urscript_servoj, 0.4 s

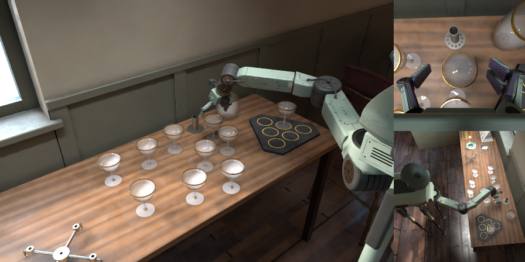R joints 39 102 -93 75 -95 70 41, 945 -20 147, 45 -2 -89, -4 -100 0, 114. Torso joints 604. Base. Camera -70 813 900, 68 -49 -55, -60 -80 -1
servoj([0.6849, 1.7789, -1.6171, 1.3077, -1.6588, 1.2165, 0.7116])
rq_move(13)
set_torso([0.604])
set_base([0.000, 0.000, 0.0000])

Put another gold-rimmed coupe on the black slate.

servoj([0.6940, 1.7312, -1.6564, 1.3349, -1.7034, 1.1651, 0.7332])
